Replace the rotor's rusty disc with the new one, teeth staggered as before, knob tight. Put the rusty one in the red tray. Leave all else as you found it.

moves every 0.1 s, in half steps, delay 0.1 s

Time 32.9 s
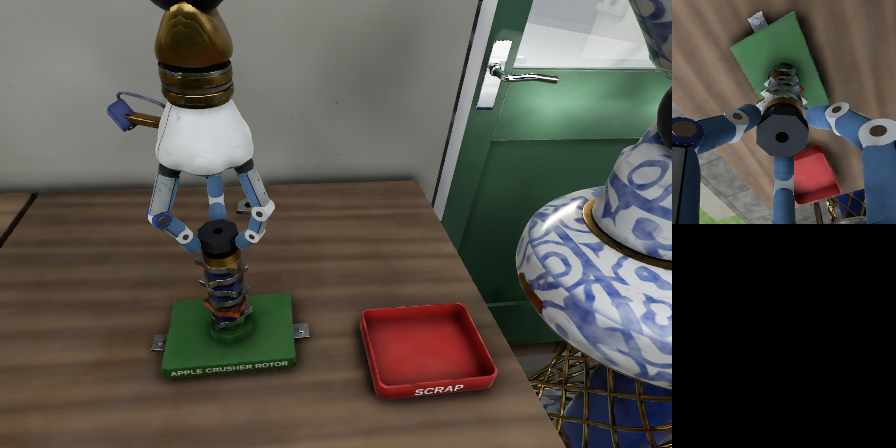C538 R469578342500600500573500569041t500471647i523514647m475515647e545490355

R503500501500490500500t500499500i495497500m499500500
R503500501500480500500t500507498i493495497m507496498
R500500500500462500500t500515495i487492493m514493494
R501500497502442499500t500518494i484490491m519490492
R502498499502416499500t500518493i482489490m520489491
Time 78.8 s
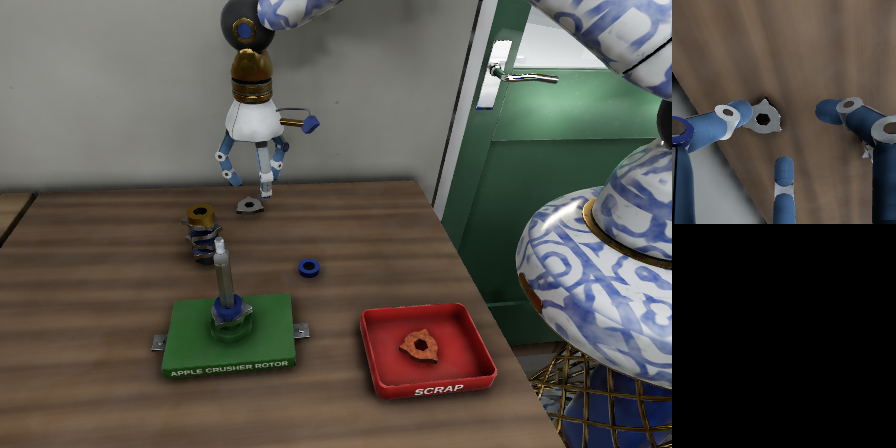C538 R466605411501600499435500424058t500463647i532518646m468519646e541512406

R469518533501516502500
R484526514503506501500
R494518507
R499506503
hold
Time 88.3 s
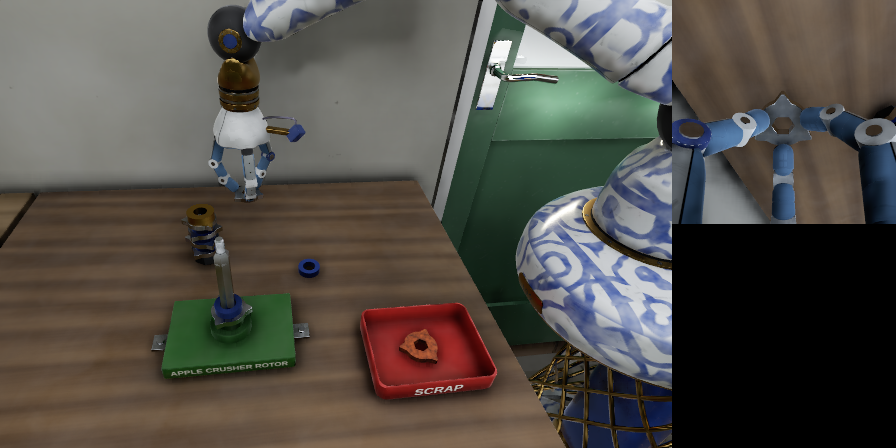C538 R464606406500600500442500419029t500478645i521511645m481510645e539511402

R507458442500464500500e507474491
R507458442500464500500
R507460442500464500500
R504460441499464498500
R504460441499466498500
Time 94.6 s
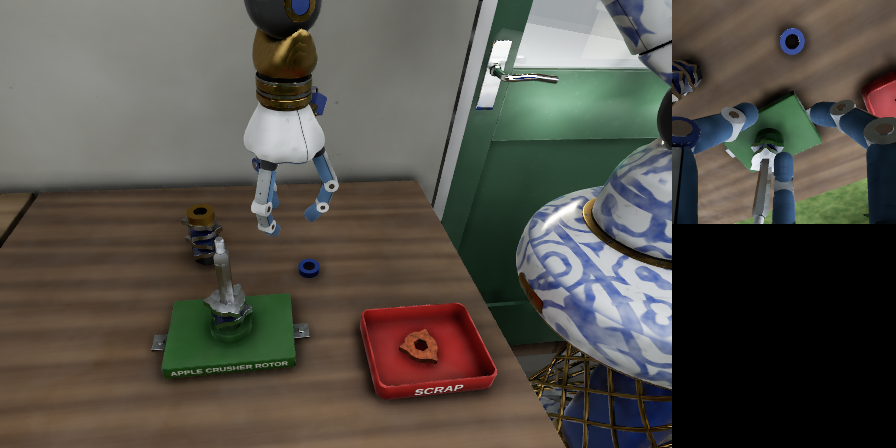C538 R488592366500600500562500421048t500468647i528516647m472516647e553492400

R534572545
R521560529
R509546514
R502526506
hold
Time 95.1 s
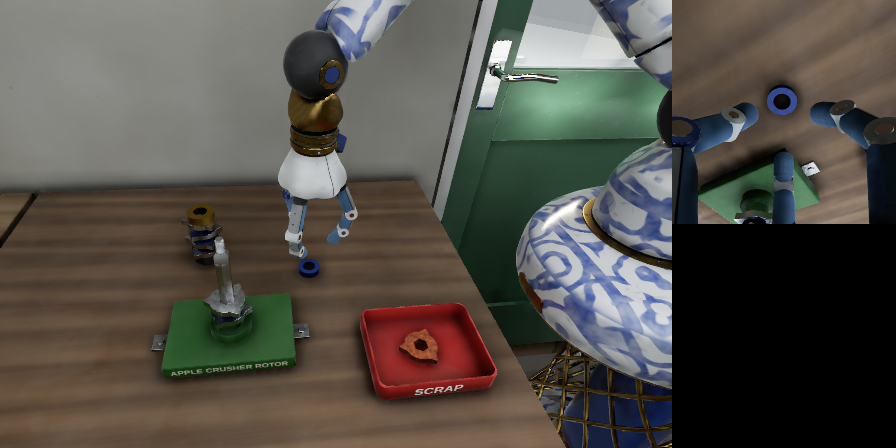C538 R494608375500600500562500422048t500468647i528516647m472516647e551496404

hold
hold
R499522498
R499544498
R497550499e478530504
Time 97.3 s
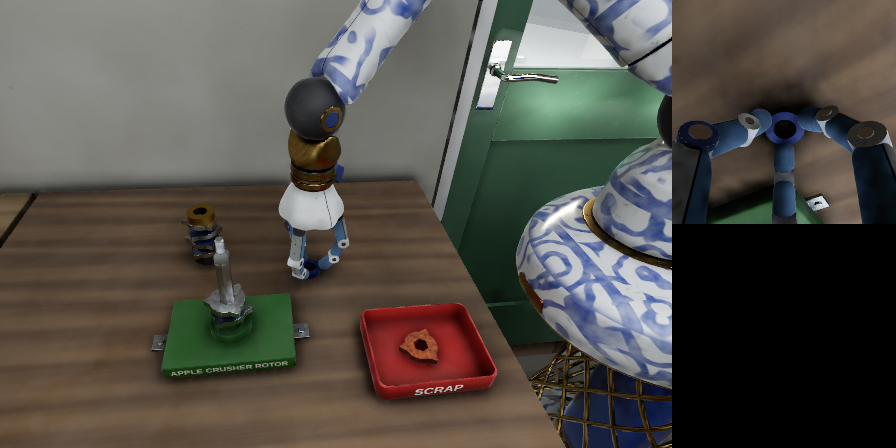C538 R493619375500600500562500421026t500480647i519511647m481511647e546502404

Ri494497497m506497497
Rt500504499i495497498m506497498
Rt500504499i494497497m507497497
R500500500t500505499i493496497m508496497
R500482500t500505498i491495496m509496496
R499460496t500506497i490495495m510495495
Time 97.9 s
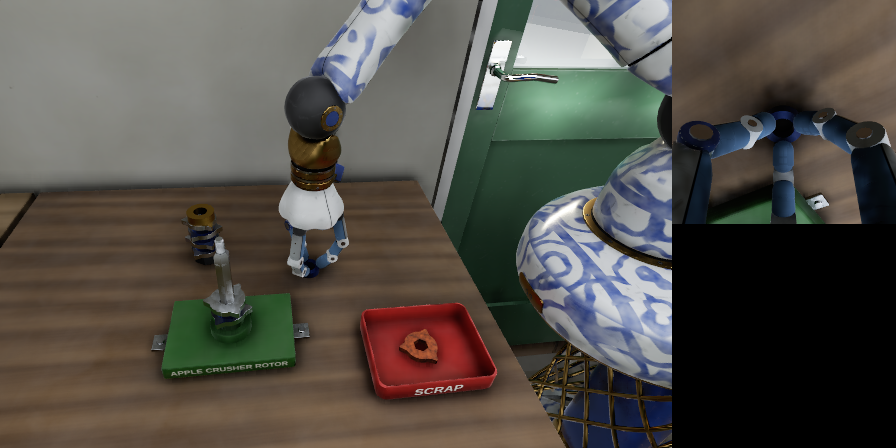C538 R493618375500600500562500421019t500483646i515509645m484508645e547501404

R491436488
R483418476
R477412466t500507497m510494495
R472414459t500509496i489494494m512494494
R468416454t500510495i487493493m513493493
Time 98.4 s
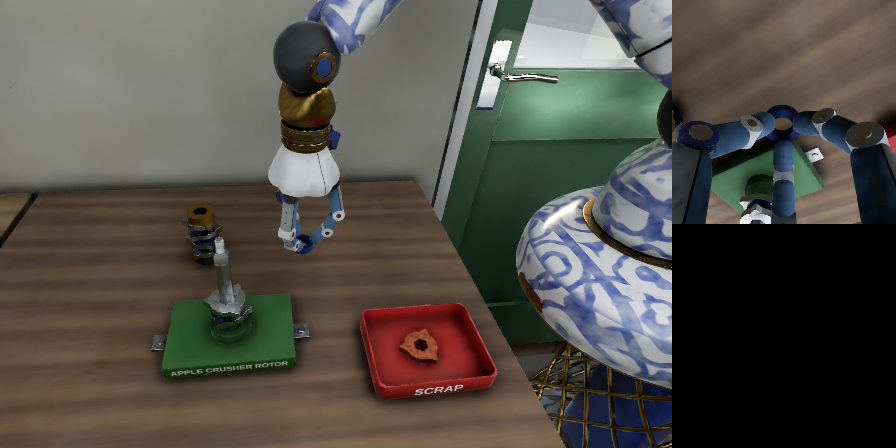C538 R489598369500600501562501421019t500483646i515508645m485509645e551492399

R467416450i486492492m514492492
R466418448
R464424447e483502470
R457438439e470516464
R453456434e461524452
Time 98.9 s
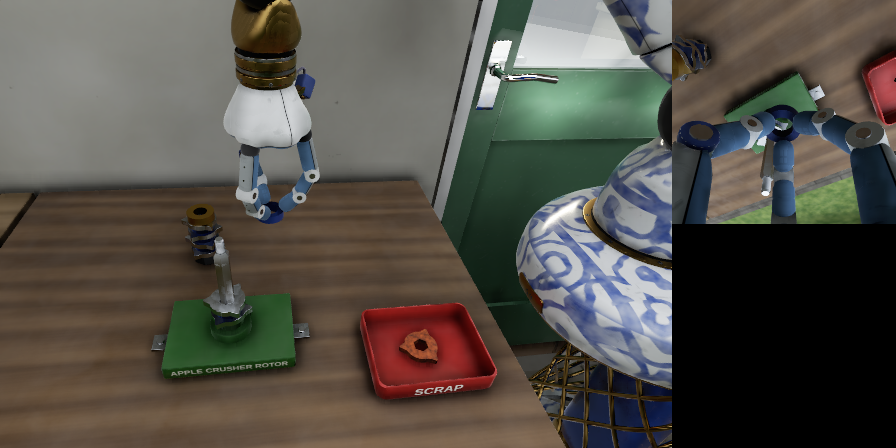C538 R479576355500600501562501421019t500483646i515508645m485508645e548492390

R456476437e461526452
R465490451
R478508470t500509496i489494494m512494494
R488520485t500507497i491495495m509495495
R495516493
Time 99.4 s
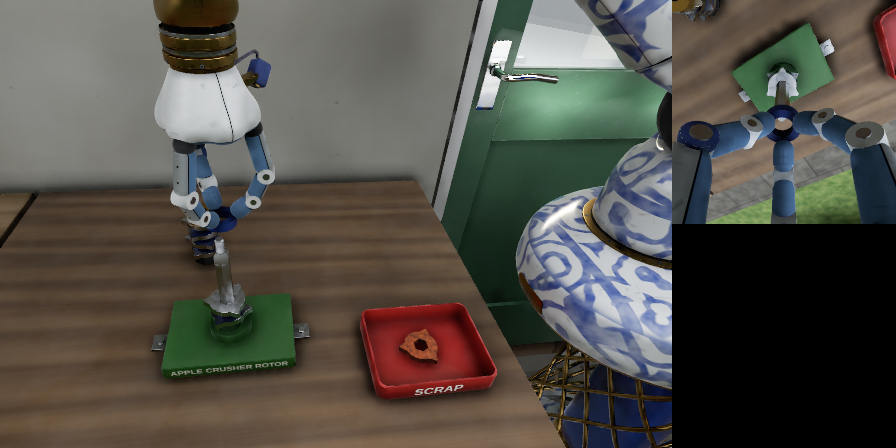C538 R470573342500600501562500421019t500483646i515508645m485509645e540498381

hold
hold
hold
R501510502
R503520501497500499500
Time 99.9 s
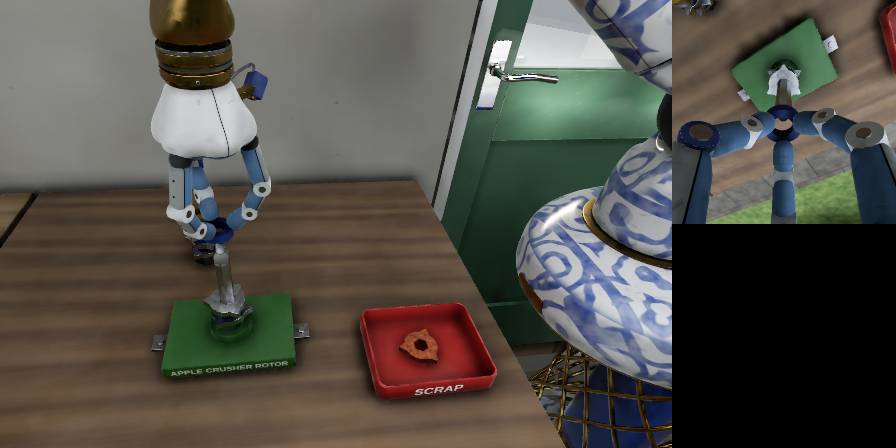C538 R470575341500600501562501421019t500483646i515508645m485508645e539498381

R502524499
R500524500
R500524500
R500526500
R500536500
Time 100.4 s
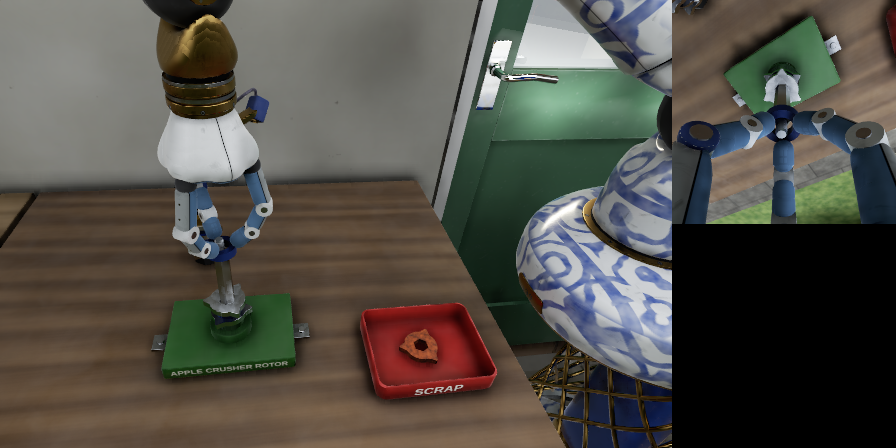C538 R470582341500600500562499421019t500483646i515508645m485508645e538500381

R500544500
R500552500
R500558500
R500554500
R500542500
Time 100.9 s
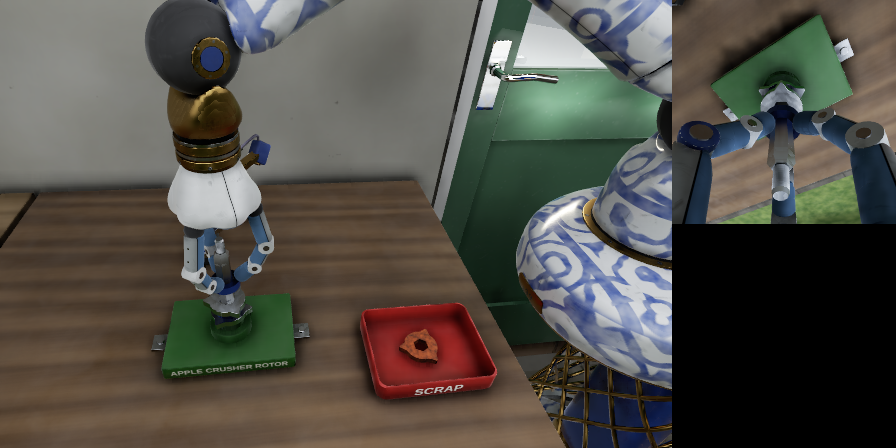C538 R470597341501600500562499421019t500483646i515508645m485508645e535506382

R501522502
R500506500
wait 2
Rt500506497i491495496m509495496
R500496500t500500499i498499498m503499498
Rt500488501i509506501m491506501
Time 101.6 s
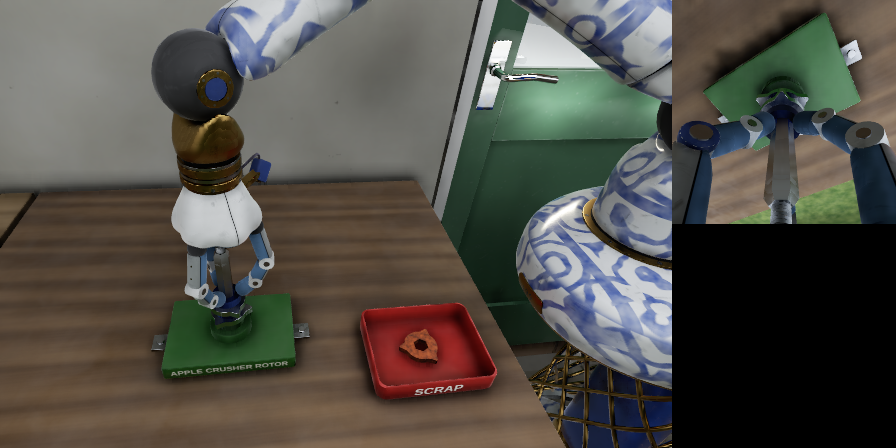C538 R470600341500600500562499421019t500483646i515508645m485508645e534507382

R500496500t500479501i518511501m483511501
Ri518511502m482511502
R501492502
R503474501t500496500
R502454499
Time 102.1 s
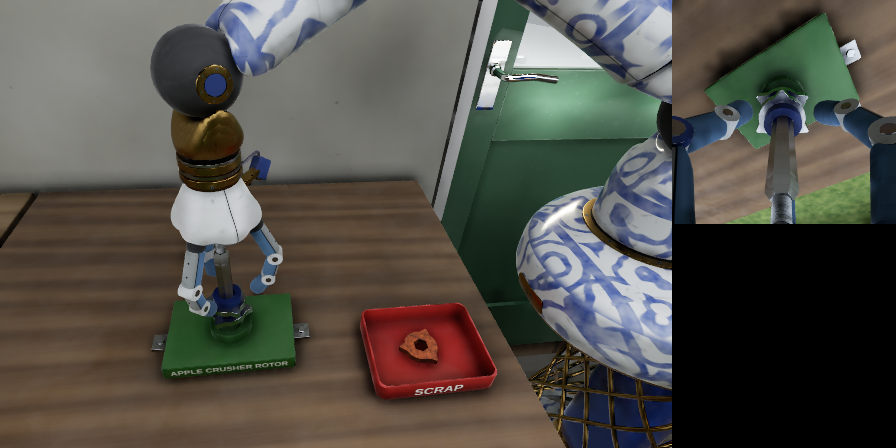C538 R470598341500600499562499421059t500462646i533519647m468519647e535506382

R500436500
R500426500e515476501
R500422500e515476499
R498424505502502499500e515478495
R495442515502508499500
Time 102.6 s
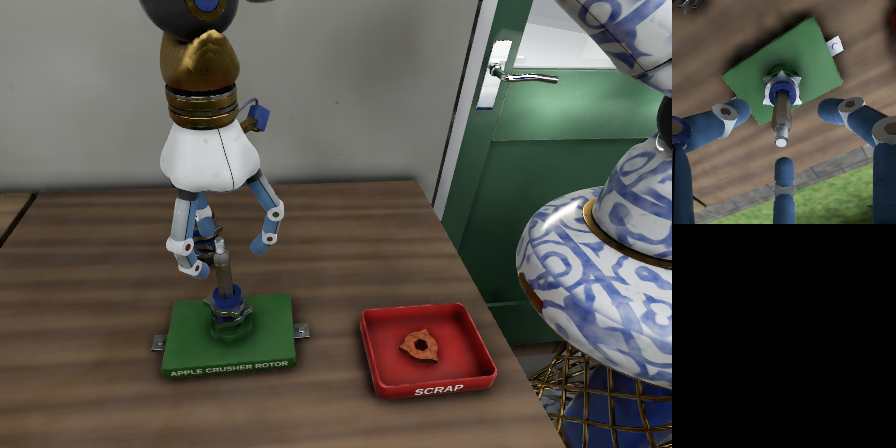C538 R470579341500600500562500421062t500461647i534519647m467520647e539499381

R490462525500516500500
R485484533500526500500
R481498537500534500500
R483508536500536500500
R484512538500536500500
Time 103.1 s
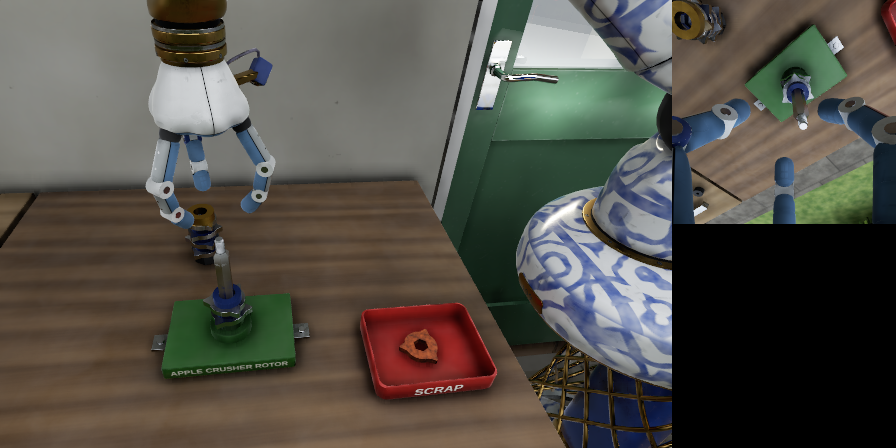C538 R466572349500600500542500409062t500461647i534520647m467520647e540498382

R483512536500536500500
R483514536500538500500
R483518534500538500500
R483518536500538500500
R485520533500536500500
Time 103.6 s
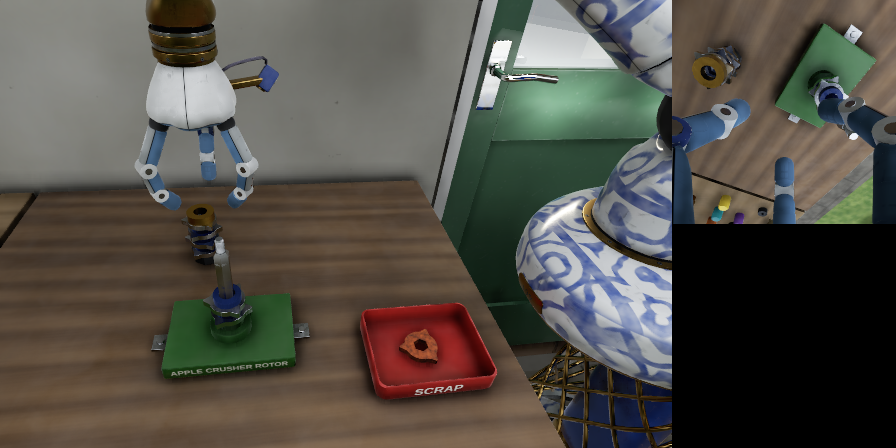C538 R461576359500600500507500400062t500461647i534520647m467520647e538502384

R486520533500536500500
R486520533500538500500
R485522533500538500500
R485522533500536500500
R486522533501536502500
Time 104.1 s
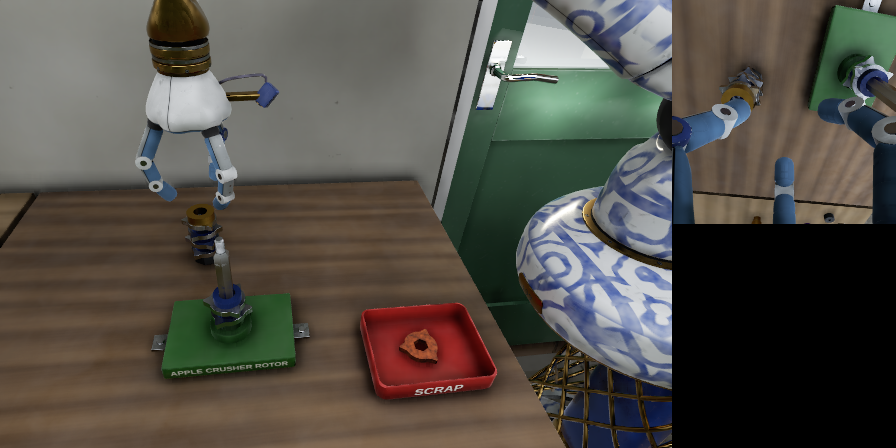C538 R457582369501600499472500404062t500461647i534520647m467520647e535506385

R486522533501536502500
R485522533500538500500
R484522531500538500500
R486524531502534499500e488530509
R489528523502524499500e493528509
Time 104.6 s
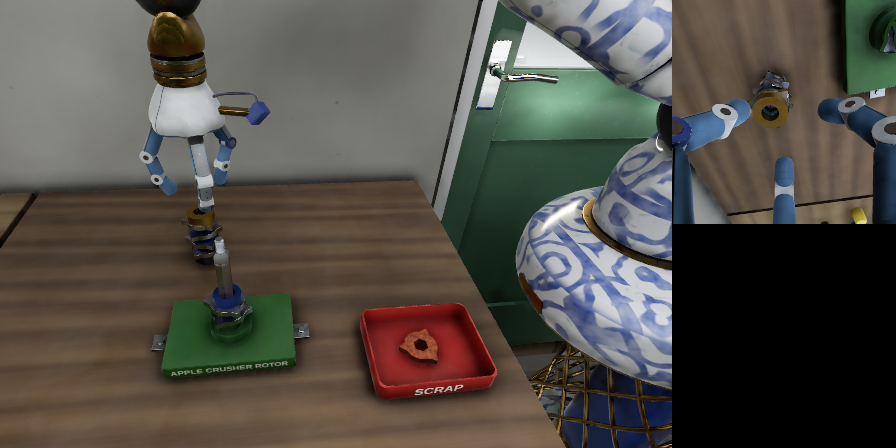C538 R453589377500600500440500420062t500461647i534520647m467520647e532513386

R495532515500512500500e493518505
R498520507
R498504501501502502500
R500500500
hold
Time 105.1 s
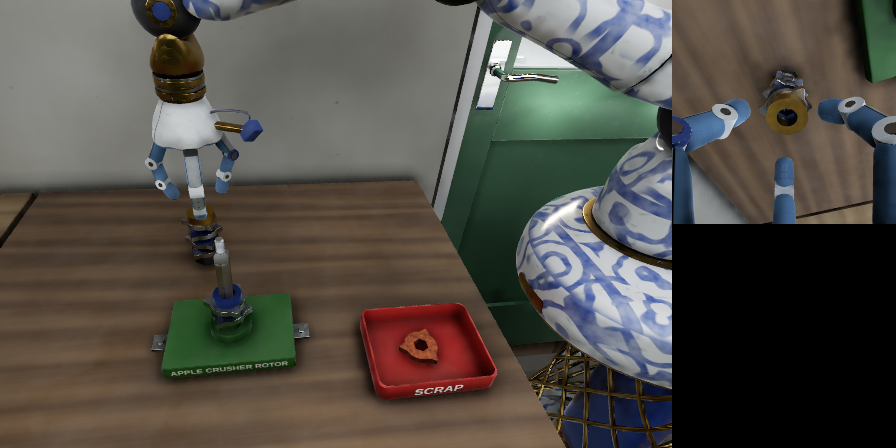C538 R452594380500600500433500426062t500461647i534520647m467520647e531515387

R500502500
R501516497
R502534495
R501550496
R501560497
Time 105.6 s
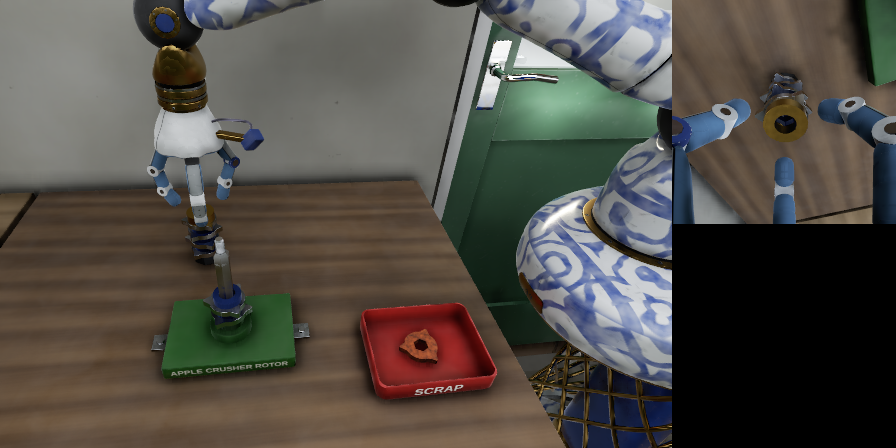C538 R452599380500600500433500426062t500461647i534520647m467520647e531518387

R500562500
R500562500
R500554500
R500542500
R500522500
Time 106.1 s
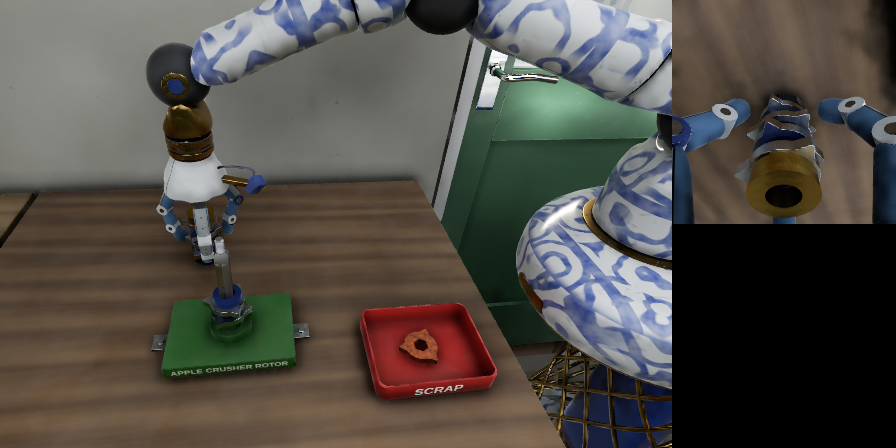C538 R452616380500600500433500426062t500461647i534520647m467520647e528525387

R500506500
hold
hold
Rt500505500i495497500m505497500
hold
Rt500505500m505497500
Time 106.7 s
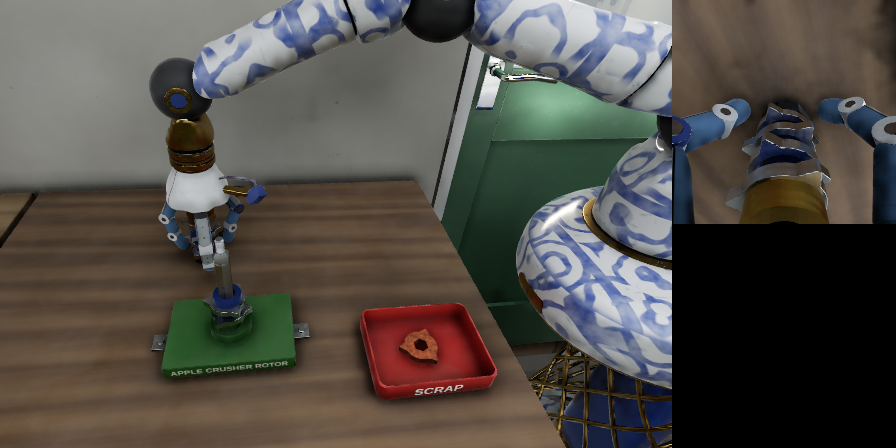C538 R452617380500600500433500426057t500464647i532518647m469519647e528526387

Rt500505500i495497500m505497500
Rt500505500i495497500m505497500
Rt500505500i495497500m505497500
Rt500505500i495497500m505497500
Rt500505500i495497500m500499500
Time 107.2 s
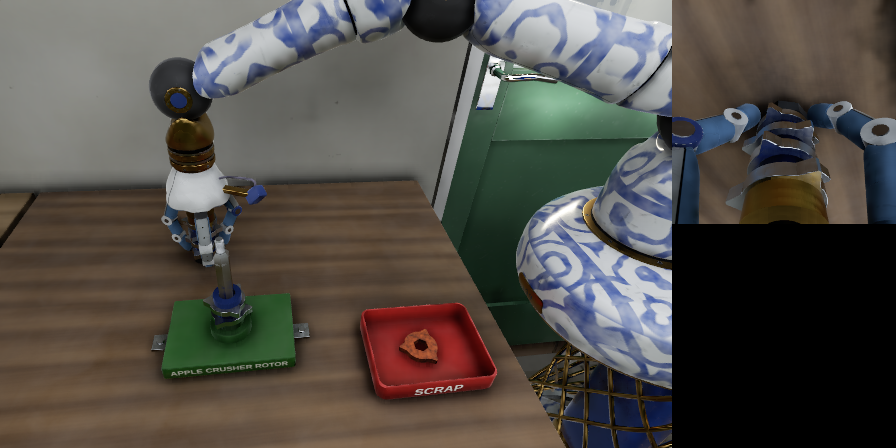C538 R452617380500600500433500426042t500471647i525514647m475515647e528526387

Rt500501500i498499499m503498499
Rt500506497i491495496m511493495
Rt500511495i485491493m518490492
hold
Rt500511496m516491493
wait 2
R502478499
R502454495
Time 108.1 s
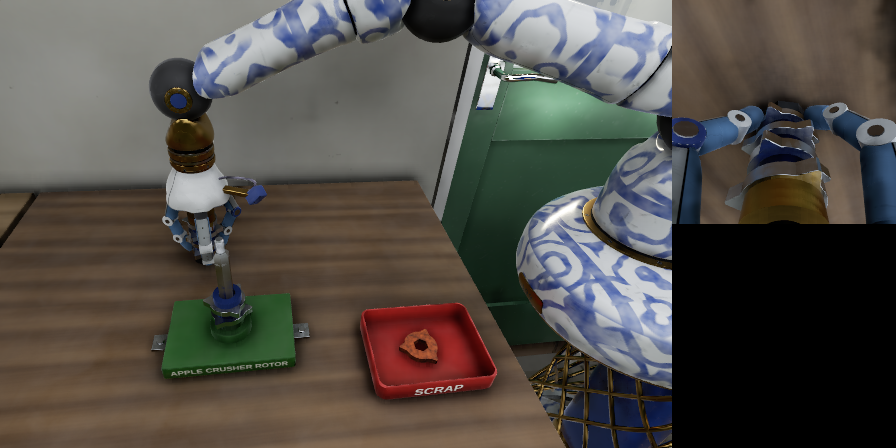C538 R452616379500600500433500426038t500473646i523513646m476514647e528525387

R506432487t500513495i483491492m517490492
R512418474t500514494i481490491m519489491
R519412459t500516494i479489490m521488490
R525414446e522444490
R526416444e523448487
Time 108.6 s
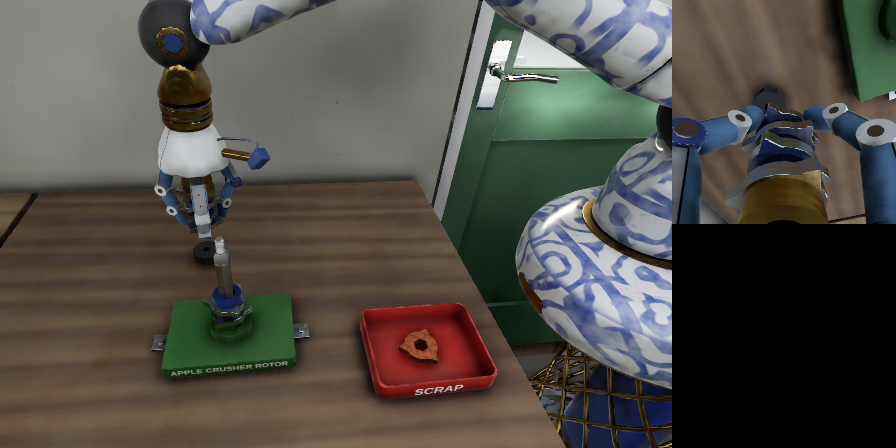C538 R456595371499600500433500426038t500473646i523513646m476514646e533510385

R526416444e524448478
R527418441e523452477
R529426440e521458475
R530446436497500499500e518464474
R530466431
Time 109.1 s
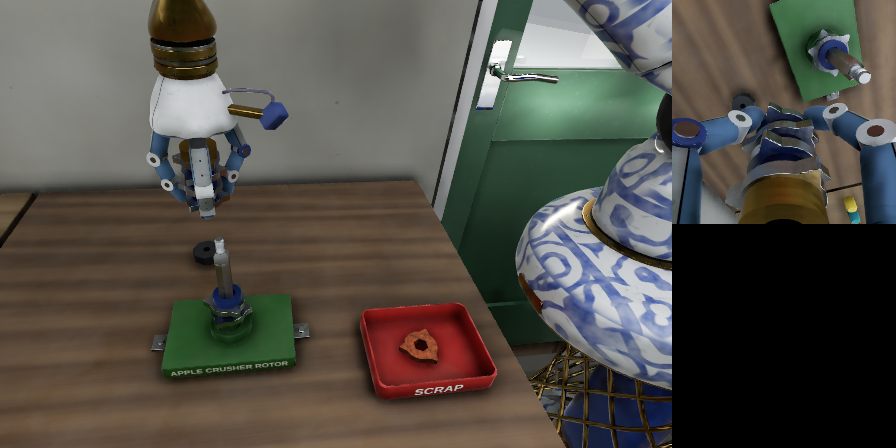C538 R464576354499600500433500426038t500473646i523513646m476514646e540497379

R530482436
R525492446
R517506464
R510518479
R504514492
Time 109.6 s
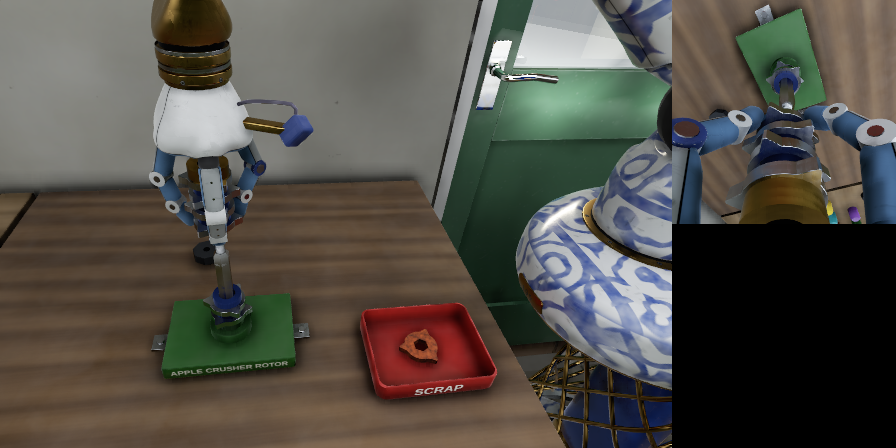C538 R469576341500600500433500426038t500473646i523513646m476514646e542494374

R502502499
hold
hold
R500506500500506500500
R502516499500512500500
